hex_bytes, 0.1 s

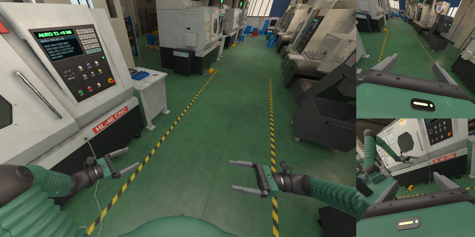R 241 532 218, -96 17 23, 26 17 95, 110. L -257 595 338, 70 28 65, 67 2 -74, 110. Base. Head 0 42. Camera 827, 0 67 74, 100 0 0

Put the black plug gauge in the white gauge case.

80080080080080080000080080080080080080000099878A823800800
